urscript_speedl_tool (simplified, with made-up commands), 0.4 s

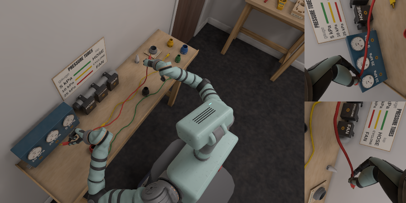R 72 1002 866, 11 59 80, -99 1 13, 0, tips 13 33 104, 14 49 105, 5 38 52. L -299 1001 338, -69 59 -41, 50 -1 -86, 0, tips 10 -33 104, 14 -48 105, 5 -37 53. Base. Camera 1214, 8 86 50, 100 -9 0

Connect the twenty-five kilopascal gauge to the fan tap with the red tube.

right: speedl(in_tool([0.092, 0.042, -0.176, -0.46, -0.02, -0.41]), a=5)
right: rq_move(255)
right: set_thumb([0.001, 0.010, -0.004])
right: set_index([0.001, -0.010, -0.003])
right: set_middle([0.000, 0.000, 0.000])
left: speedl(in_tool([-0.050, 0.088, 0.020, 0.42, 0.00, 0.37]), a=5)
left: rq_move(255)
left: set_thumb([0.000, 0.000, 0.000])
left: set_index([0.000, 0.000, 0.000])
left: set_middle([0.000, 0.000, 0.000])
set_base([0.000, 0.000, 0.000])
